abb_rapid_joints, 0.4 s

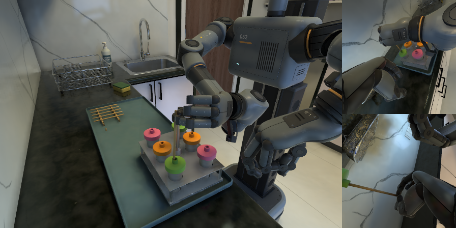R joints 84 2 -93 65 -19 -87 39, 649 173 234, 80 -59 4, 54 76 38, 0, tips 17 38 107, 24 53 109, 6 44 65, -14 43 58. L joints 90 103 -92 114 117 -45 -21, 545 338 158, 0 -1 -100, -75 66 0, 30, tips 16 -23 124, 26 -70 124, 6 -70 124, -13 -40 66. Torso joints 628. Base. Camera 851 462 428, -49 -73 -48, -82 57 -2
T_ROB_R: MoveAbsJ [84.1,2.3,-93.5,65.0,-18.7,-86.9,39.4], vmax, fine, tool0;
T_ROB_R: g_MoveTo 0.0;
T_ROB_R: Set_thumb [17.0,38.3,107.2];
T_ROB_R: Set_index [24.4,52.7,109.2];
T_ROB_R: Set_middle [5.6,44.2,64.6];
T_ROB_R: Set_ring [-13.5,42.6,57.8];
T_ROB_L: MoveAbsJ [90.2,103.4,-92.2,114.5,117.2,-44.7,-20.6], vmax, fine, tool0;
T_ROB_L: g_MoveTo 30.2;
T_ROB_L: Set_thumb [16.2,-23.0,123.6];
T_ROB_L: Set_index [25.6,-69.9,124.2];
T_ROB_L: Set_middle [5.6,-69.6,124.2];
T_ROB_L: Set_ring [-13.1,-39.9,66.3];
Set_torso [628.4];
Set_base [0.0,0.0,0.0];

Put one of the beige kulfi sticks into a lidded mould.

T_ROB_R: MoveAbsJ [83.5,1.9,-93.9,64.5,-19.1,-87.0,40.0], vmax, fine, tool0;
T_ROB_R: Set_thumb [18.2,41.3,106.3];
T_ROB_R: Set_index [24.4,47.6,105.5];
T_ROB_R: Set_middle [5.6,44.2,64.5];
T_ROB_R: Set_ring [-13.4,42.6,57.8];
T_ROB_L: MoveAbsJ [90.2,103.3,-92.2,114.3,117.3,-44.7,-20.7], vmax, fine, tool0;
T_ROB_L: g_MoveTo 30.8;
T_ROB_L: Set_thumb [16.3,-23.1,123.6];
T_ROB_L: Set_index [25.4,-69.6,123.8];
T_ROB_L: Set_ring [-13.2,-40.3,66.1];
